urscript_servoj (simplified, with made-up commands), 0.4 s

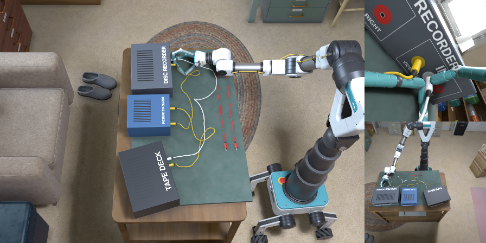R joints 5 30 4 72 29 -6 61, 682 -614 41, 95 -20 -25, -6 -87 48, 8, tips 0 -8 164, 13 8 167, -9 2 166. Torso joints 434. Base. Camera 795 769 1785, -7 -50 -86, -99 10 2
servoj([0.0950, 0.5320, 0.0612, 1.2598, 0.5068, -0.0984, 1.0659])
rq_move(243)
set_thumb([0.000, -0.008, 0.164])
set_index([0.013, 0.008, 0.167])
set_middle([-0.009, 0.002, 0.166])
set_torso([0.434])
set_base([0.000, 0.000, 0.0000])

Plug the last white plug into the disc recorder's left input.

servoj([0.0751, 0.7233, -0.1309, 1.2681, 0.6678, -0.0608, 1.1251])
rq_move(211)
set_thumb([0.000, -0.024, 0.168])
set_index([0.017, 0.010, 0.167])
set_middle([-0.018, 0.010, 0.168])
set_base([0.000, 0.000, -0.0001])
